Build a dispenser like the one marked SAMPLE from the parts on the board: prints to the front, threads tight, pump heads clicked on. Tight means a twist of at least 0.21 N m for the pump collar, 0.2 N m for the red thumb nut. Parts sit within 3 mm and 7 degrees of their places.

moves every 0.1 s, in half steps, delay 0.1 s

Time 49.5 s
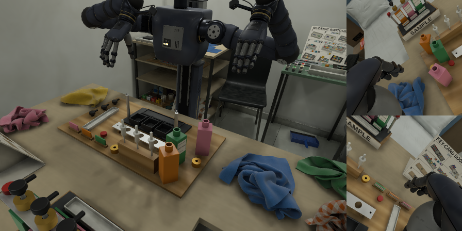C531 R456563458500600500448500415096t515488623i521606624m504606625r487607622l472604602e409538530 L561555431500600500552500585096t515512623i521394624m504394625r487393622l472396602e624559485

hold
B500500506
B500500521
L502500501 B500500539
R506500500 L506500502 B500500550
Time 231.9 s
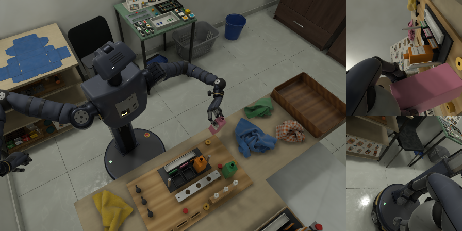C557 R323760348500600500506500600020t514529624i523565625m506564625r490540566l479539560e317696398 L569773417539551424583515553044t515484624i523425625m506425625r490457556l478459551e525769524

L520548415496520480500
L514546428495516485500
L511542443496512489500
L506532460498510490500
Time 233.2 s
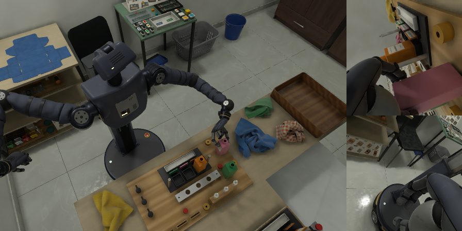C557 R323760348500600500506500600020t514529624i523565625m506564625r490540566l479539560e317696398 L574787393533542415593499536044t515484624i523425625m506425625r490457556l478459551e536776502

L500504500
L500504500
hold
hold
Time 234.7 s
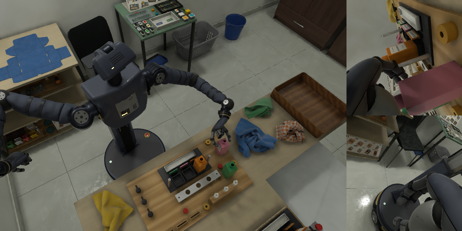C557 R323760348500600500506500600020t514529624i523565625m506564625r490540566l479539560e317696398 L574785393533542415593499536069t515496624i524412625m506412625r490459560l478460554e537775503

Lt500499500r500500502l500500503
Lt500499500r500500502l500500502
Lr500500502
Ll501500501
Lt500502500i499497500m500505499
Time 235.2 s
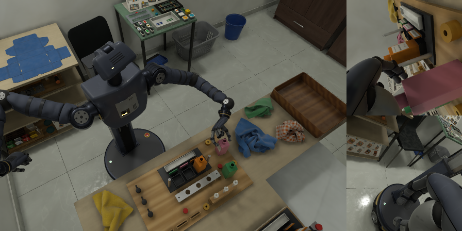C557 R323760348500600500506500600020t514529624i523565625m506564625r490540566l479539560e317696398 L574784393533542415593499536068t515495624i524412625m506412625r490459565l478460559e537775503

Lt500507500i497491500m499522490
Lt500513500i494487500m499537473
Lt500514498i493487498m500535460r500501501l500501500
Lt500510498m501520463
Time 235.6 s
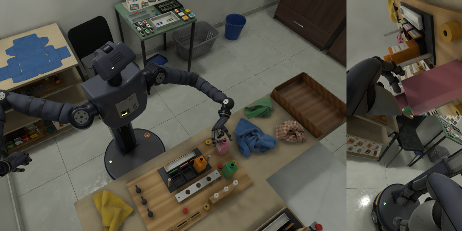C557 R323760348500600500506500600020t514529624i523565625m506564625r490540566l479539560e317696398 L574784393533542415593499536069t515506625i519399625m505444605r490459566l479460559e537775503

Lt500505499
hold
Lm500500497
L500498500502498502500t500496501i499504500
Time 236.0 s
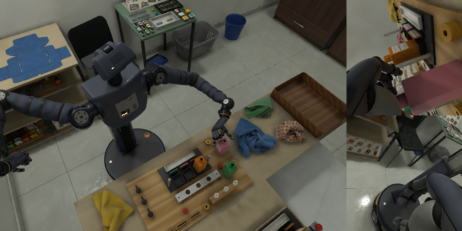C557 R323760348500600500506500600020t514529624i523565625m506564625r490540566l479539560e317696398 L574784393533542415593499536070t515513623i515398625m506457576r490460566l479461559e537775503

L500494498511490504500t500488501i499512500
L499488496522478510500t500487501i500510500
L497482495534464518500t500487500i500506499
R500500500 L498476490542454526500t500488500i500509499
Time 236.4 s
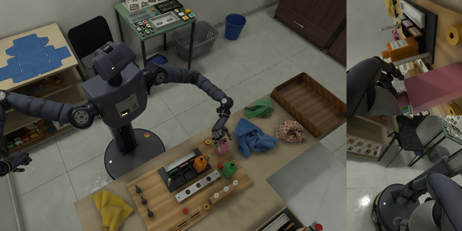C557 R323760348500600500506500600020t514529624i523565625m506564625r490540566l479539560e317696398 L574783393539553425589500546052t515500624i515410626m506456575r490460566l479461559e539771504

L500474490543450532500t500487500i500511500
L502474489542448538500t500494500i500506500
L504478491539448543500t500489500i501508500m500500499r500500499
L506478491534446546500t500499500i500503500
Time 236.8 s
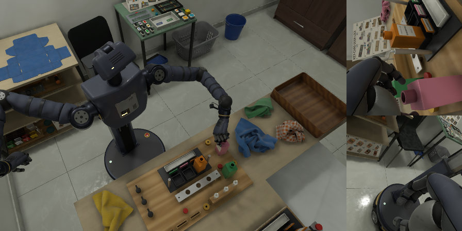C557 R323760348500600500506500600020t514529624i523565625m506564625r490540566l479539560e317696398 L574779392543582462567499575035t515488624i515420626m506456575r490460566l479461559e547760500

L506478491530446547500t500498500
L507478493524448548500t501489498i501513498m500500499r500500499l500500499
L507482493517454546500t500499500i500499500m500500501r500500501l500500501
L507486495512462540500i500497500m500500501r500500501l500500501
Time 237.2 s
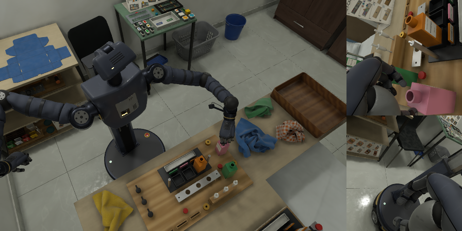C557 R323760348500600500506500600020t514529624i523565625m506564625r490540566l479539560e317696398 L575775391520598493534500594021t516479624i516429625m506457573r490460565l479461559e553758486

L505490497508472531500
L504492499504482520500
L502496500502490510500
hold
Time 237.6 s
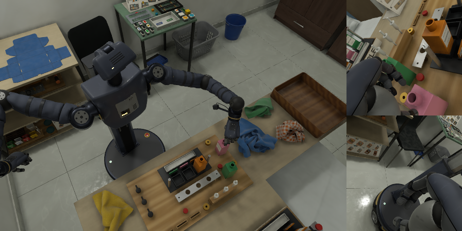C557 R323760348500600500506500600020t514529624i523565625m506564625r490540566l479539560e317696398 L575773391500600500516500599028t515483624i515423625m506456574r490460566l479461560e554757481

hold
L498512500t500495500i500504500
L498522500500498498500t500494500
L500526500i500504500
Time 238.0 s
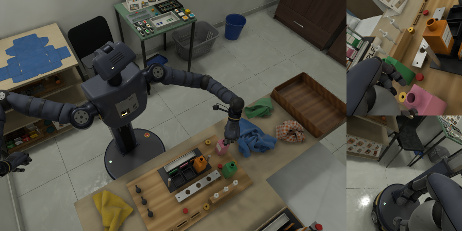C557 R323760348500600500506500600020t514529624i523565625m506564625r490540566l479539560e317696398 L575775391500600501515499599025t515481624i515425625m506456574r490460566l479461560e554757481

L500524500t500496500i500504500
L500520500t500496500i500504500
L500514500t500496500i500504500
Lt500496500i500504500
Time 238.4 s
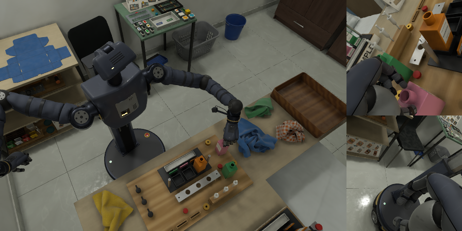C557 R323760348500600500506500600020t514529624i523565625m506564625r490540566l479539560e317696398 L575779391501600500514500599018t515476624i516429625m506457574r490460566l479461560e553759482

Lt500496500i500504500
Lt500496500i500504500
Lt500495500i500504500
Li500505500
Lt500494498i500507498r500500499l500500499
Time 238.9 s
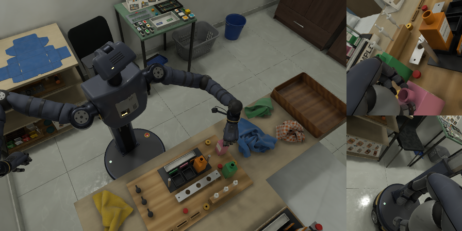C557 R323760348500600500506500600020t514529624i523565625m506564625r490540566l479539560e317696398 L575780391501600500514500599011t515471625i516434625m506457574r490460566l479461560e553759482

Lt502479492i503521492m500500497r500500497l501499498
L500490500t504466485i506532485l501500497
L498476500500502500500t505463482i507534482m500500497r500500497l501500497
L495456497500514500500i507535482m500500497r500500497
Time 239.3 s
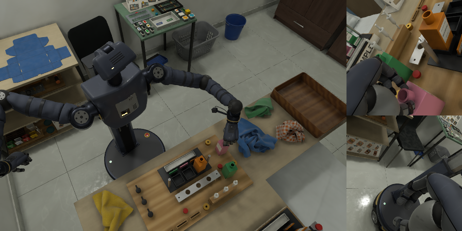C557 R323760348500600500506500600020t514529624i523565625m506564625r490540566l479539560e317696398 L575779391501600500514499599007t515469624i515437625m506456572r490460564l479461558e553759482

L493438493498526498500t503467485i506532485m500500497r500500497l501500498
L484420489497538496500t503479489i504519490m500500497r500500497l500500498
L476408484497546496500t499510504i498488504m500501500r500500499l500500499
L481438487500532498500t499505504i498493504m500500506r499500506l500500505
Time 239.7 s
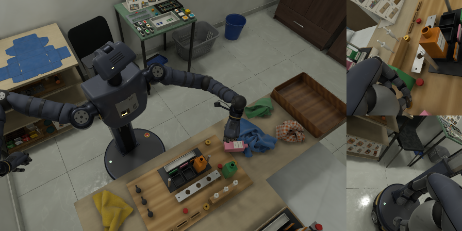C557 R323760348500600500506500600020t514529624i523565625m506564625r490540566l479539560e317696398 L573767390502600499531500595000t516457620i517448621m506456569r491460561l479461555e555755476

L493478495t500503503l500500505
Lt500497501i500501501
L500500502500500500500t500496500i500504500r500499501
Lt500496500
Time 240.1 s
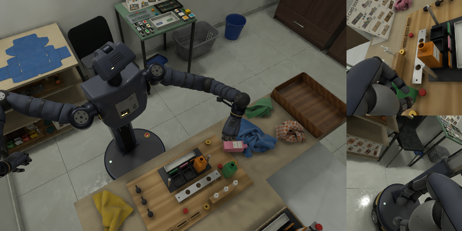C557 R323760348500600500506500600020t514529624i523565625m506564625r490540566l479539560e317696398 L571759388503600498544500590000t515462624i516441625m506456574r490460566l479461559e557751470

Lt500500501i500499501m500500501
Lt499515503i499485503m499500513
Lt500532503i503467502m498484537
Lt501539500i505465500m498452546
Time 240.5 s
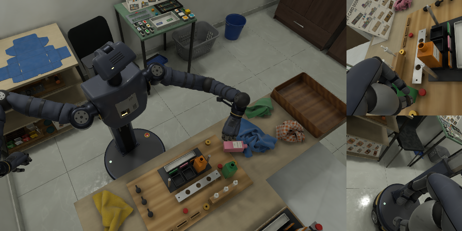C557 R323760348500600500506500600020t514529624i523565625m506564625r490540566l479539560e317696398 L571758388503600498544500590000t515459625i516442626m506456576r490460566l479461559e557751470

Lt501537497i506473498m500442533
Lt500525495i506481496m502456511
Lm502482500
Li502494498m501493500
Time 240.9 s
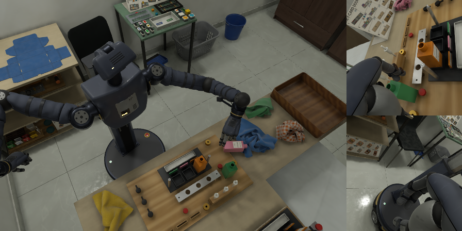C557 R323760348500600500506500600020t514529624i523565625m506564625r490540566l479539560e317696398 L571759388503600498544500590086t515504625i521402627m505406626r490460566l479461559e557751470

hold
Lt500501500
L502500500t500496501i500501500m500502500
L511502502500496502500t500484501i500509500m500510499
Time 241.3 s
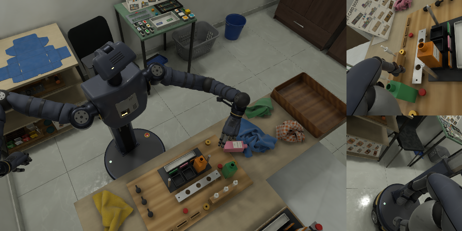C557 R323760348500600500506500600020t514529624i523565625m506564625r490540566l479539560e317696398 L571759388503600498544500590096t515512623i524397625m506393626r490460566l479461559e557751470

L525506505501492506500t500484501i500510500m500512500
L549518511502486512500t500489500i500508499m500512500
L568530515503482516500t500498500i500498499m500501500
L576542515503480516500t500486500i500505500m500507500r500500499l500500499
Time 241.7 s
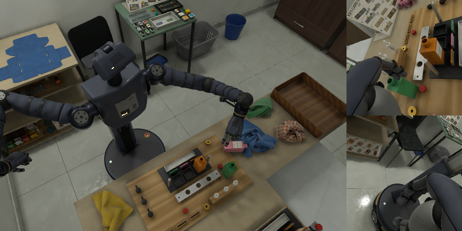C557 R323760348500600500506500600020t514529624i523565625m506564625r490540566l479539560e317696398 L576760389498600499539501592074t515496624i524408626m506406625r490460566l479461559e557751470

L576548515503480514500t500499500i500504500m500505500r501500500l501500500
L572554514505480513500t500492500i500505501r500500499l500500499
L568560513505480515500t500506500i500501500r500500501l500500501
L559566511505480515500
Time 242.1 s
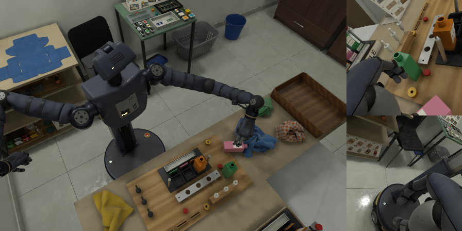C557 R323760348500600500506500600020t514529624i523565625m506564625r490540566l479539560e317696398 L592770393486599501525502597063t515490624i524412626m506412625r491460566l479461559e557751467

L553574512505480515500
L541572510503480514500
L526566507502480512500
L511552504504484509500
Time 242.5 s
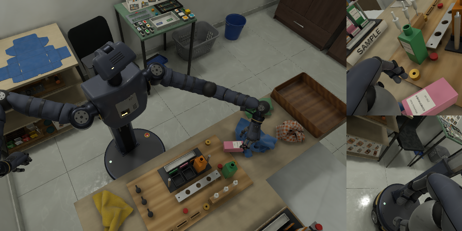C557 R323760348500600500506500600020t514529624i523565625m506564625r490540566l479539560e317696398 L602785395474597501510502599067t515494625i524412626m506412625r490460567l479461560e556751461

L500536502504488507500
L498518500501494504500
L498508500
L500500500500500500500
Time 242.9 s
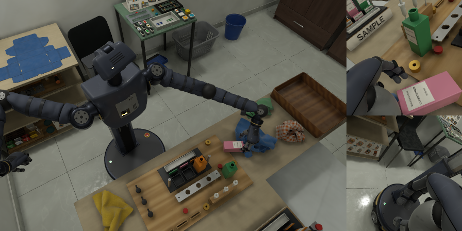C557 R323760348500600500506500600020t514529624i523565625m506564625r490540566l479539560e317696398 L603793396468595500501500600068t515494624i524412626m506412625r490460567l479461560e555753460

hold
hold
L496508499
L492520500500498500500
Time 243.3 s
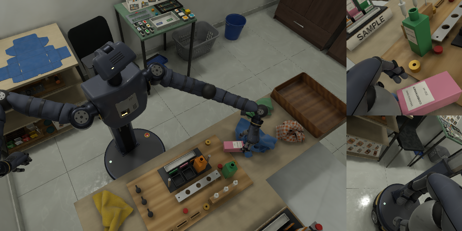C557 R323760348500600500506500600020t514529624i523565625m506564625r490540566l479539560e317696398 L603793396468595500501500600068t515494624i524412626m506412625r490460567l479461560e555753460

L488528500
L488530500
L490524500
L492518500
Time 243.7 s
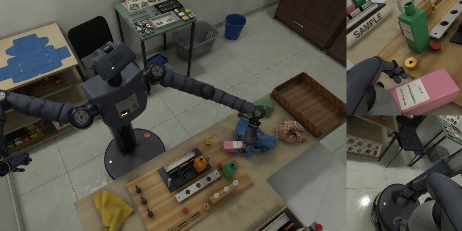C557 R323760348500600500506500600020t514529624i523565625m506564625r490540566l479539560e317696398 L601799396468595500500500600068t515494624i524412626m506412625r490460567l479461560e554757462

L494512499
hold
L500502500
L500502500
